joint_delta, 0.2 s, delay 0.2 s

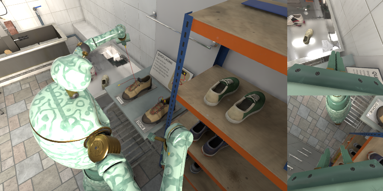R joints 124 96 -91 132 -126 151 -154, 236 -423 288, -12 12 -99, 71 71 0, 34. L joints 94 54 -73 70 87 -107 -70, 605 486 305, 37 45 -81, 87 -47 14, 2. Torso joints 337. Base. Camera 29 -574 974, 39 54 -74, 80 -60 -2

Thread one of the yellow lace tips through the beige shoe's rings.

R501499498499506496503500 L482496503502503522463498 B500500500
